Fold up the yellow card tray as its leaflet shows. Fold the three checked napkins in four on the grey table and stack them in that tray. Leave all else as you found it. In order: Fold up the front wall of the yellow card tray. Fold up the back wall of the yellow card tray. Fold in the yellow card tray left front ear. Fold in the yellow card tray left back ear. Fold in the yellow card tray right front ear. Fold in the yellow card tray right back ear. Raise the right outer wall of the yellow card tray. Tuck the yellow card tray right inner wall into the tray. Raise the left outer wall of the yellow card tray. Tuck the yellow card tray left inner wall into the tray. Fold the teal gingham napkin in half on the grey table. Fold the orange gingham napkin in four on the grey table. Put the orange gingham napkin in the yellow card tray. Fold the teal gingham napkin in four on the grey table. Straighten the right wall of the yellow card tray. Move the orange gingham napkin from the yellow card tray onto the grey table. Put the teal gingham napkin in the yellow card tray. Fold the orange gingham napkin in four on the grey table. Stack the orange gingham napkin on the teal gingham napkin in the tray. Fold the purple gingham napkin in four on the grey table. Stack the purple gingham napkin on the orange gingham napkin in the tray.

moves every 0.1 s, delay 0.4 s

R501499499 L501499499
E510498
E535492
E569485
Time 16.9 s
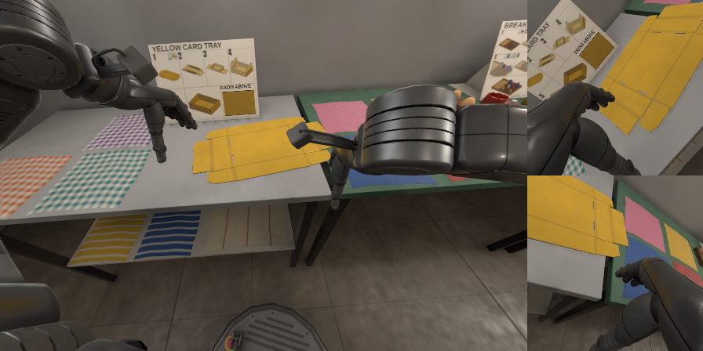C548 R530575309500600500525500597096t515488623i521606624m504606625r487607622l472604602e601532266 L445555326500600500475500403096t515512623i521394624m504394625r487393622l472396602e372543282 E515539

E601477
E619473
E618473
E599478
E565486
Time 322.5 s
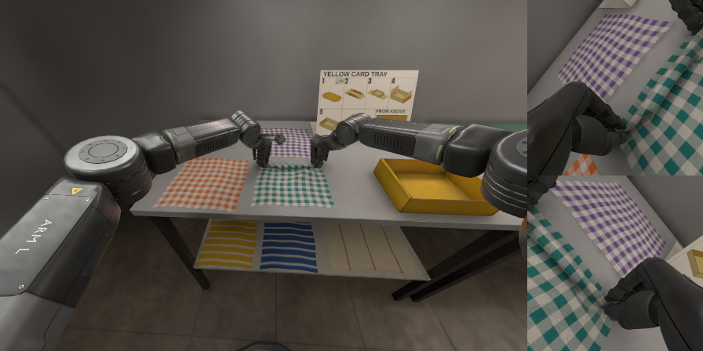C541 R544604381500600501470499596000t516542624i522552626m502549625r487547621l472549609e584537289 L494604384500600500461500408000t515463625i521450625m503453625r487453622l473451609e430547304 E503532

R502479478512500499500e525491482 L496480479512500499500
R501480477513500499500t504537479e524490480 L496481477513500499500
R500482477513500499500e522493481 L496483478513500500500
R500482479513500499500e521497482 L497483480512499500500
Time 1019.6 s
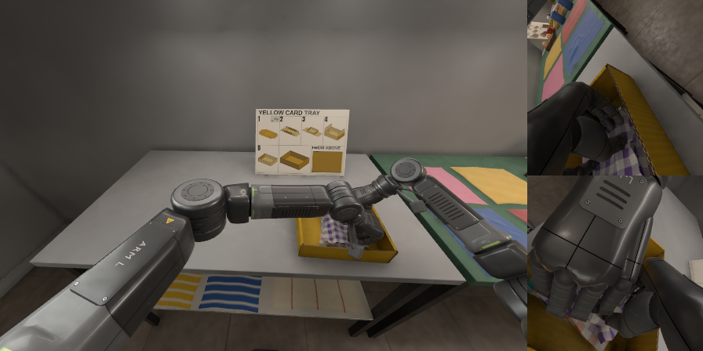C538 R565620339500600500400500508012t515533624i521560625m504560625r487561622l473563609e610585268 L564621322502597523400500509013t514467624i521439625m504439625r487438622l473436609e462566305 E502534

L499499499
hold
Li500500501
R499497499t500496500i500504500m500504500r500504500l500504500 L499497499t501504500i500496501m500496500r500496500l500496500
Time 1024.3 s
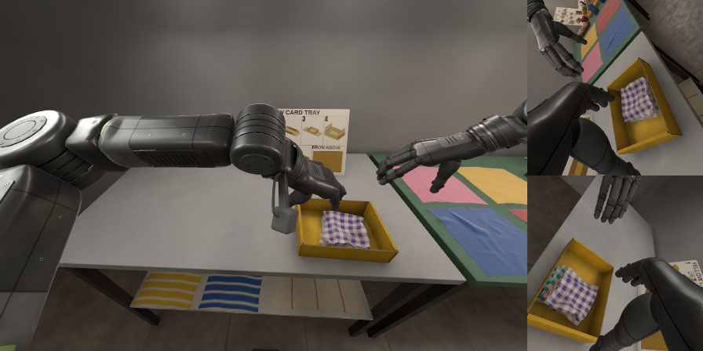C538 R582569326495599514403491523096t515488623i521606624m504607626r488607621l472604602e623567256 L517573312500596529401503490096t515512623i521394624m504394625r487394622l472397603e415533304 E502534

R510492483503506500500 L464494492501495500500e468498481
R511492483504505500500 L464494492501495499500e469498478
R511492483504505500500 L464493491501495499500
R509493484503506500500 L465494491501495499500
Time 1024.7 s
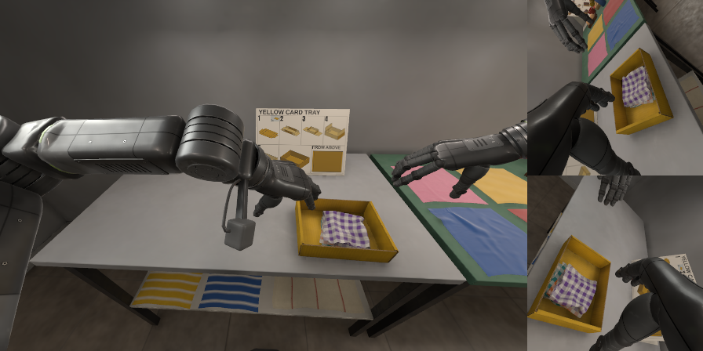C538 R587567320496598519405490530096t515488623i521606624m504607626r488607621l472604602e627564246 L503571309500595532402505483096t515512623i521394624m504394625r487394622l472397603e402533298 E502534

R509492485503506500500 L466494492501495499500
R509493486503505500500 L468495493501495500500
R508494488502504501500 L473495494501496500500
R506496490502503501500 L479496496
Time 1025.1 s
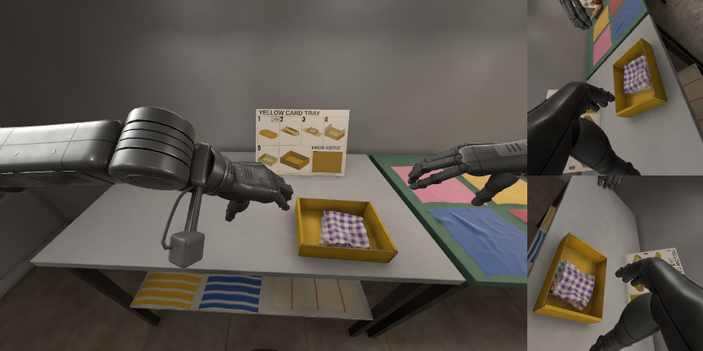C538 R592564314497597524408488537096t515488623i521606624m504607626r488607621l472604602e630558232 L489569307499594533403507476096t515512623i521394624m504394625r487394622l472397603e388534290 E502534

R504497494501502500500 L487498498500499500500
R501498498 L494499499500499500500
hold
hold
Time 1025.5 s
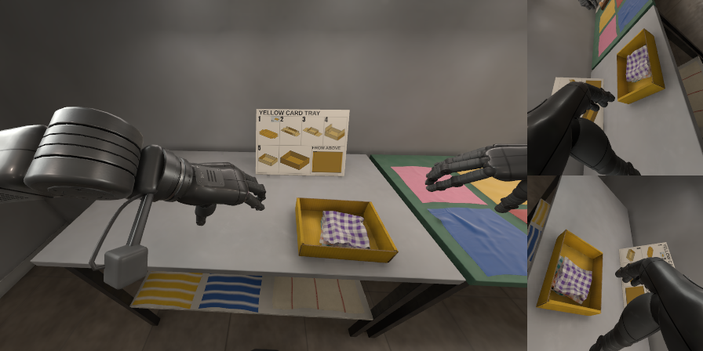C538 R595562309499596528410487542096t515488623i521606624m504607626r488607621l472604602e631549219 L478567304497594534405508470096t515512623i521394624m504394625r487394622l472397603e378536281 E502534

hold
hold
hold
R498499501 L499500502
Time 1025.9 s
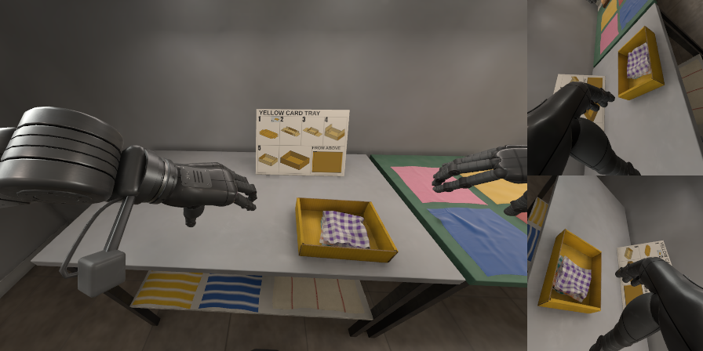C538 R597561307499596529412486544096t515488623i521606624m504607626r488607621l472604602e630547215 L474566303497594535405509469096t515512623i521394624m504394625r487394622l472397603e375537278 E502534

hold
hold
R499499501
hold
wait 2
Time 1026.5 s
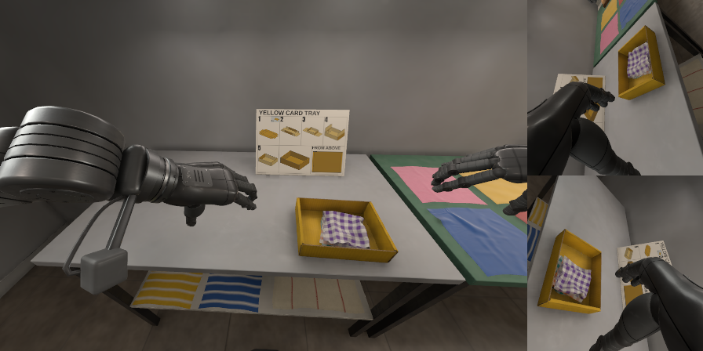C538 R597561307499596529412486544096t515488623i521606624m504607626r488607621l472604602e630547216 L474566304497594535405509469096t515512623i521394624m504394625r487394622l472397603e375537278 E502534

hold
hold
hold
R499499500
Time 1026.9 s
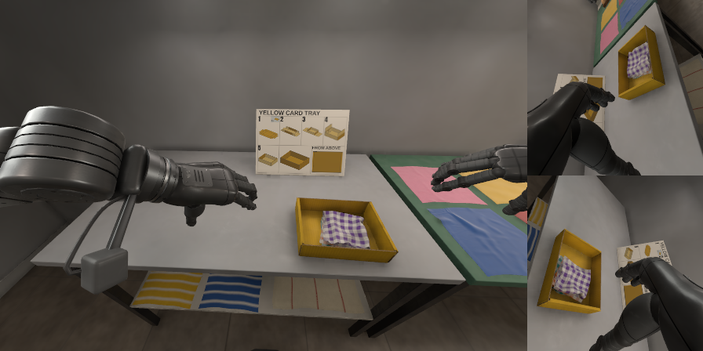C538 R597561308499596529412486544096t515488623i521606624m504607626r488607621l472604602e630547216 L474566304497594535405509469096t515512623i521394624m504394625r487394622l472397603e375537278 E502534

hold
hold
hold
hold
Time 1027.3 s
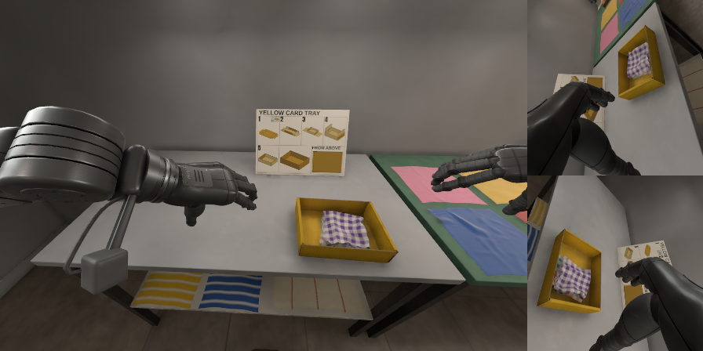C538 R597561308499596529412486544096t515488623i521606624m504607626r488607621l472604602e630547216 L474566304497594535405509469096t515512623i521394624m504394625r487394622l472397603e375537278 E502534

hold
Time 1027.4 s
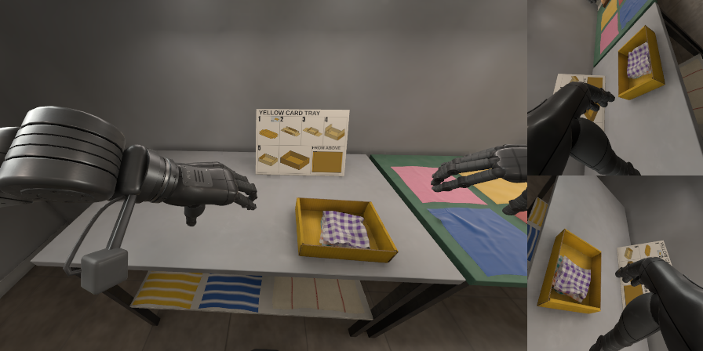C538 R597561308499596529412486544096t515488623i521606624m504607626r488607621l472604602e630547216 L474566304497594535405509469096t515512623i521394624m504394625r487394622l472397603e375537278 E502534

hold
hold
hold
hold
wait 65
done
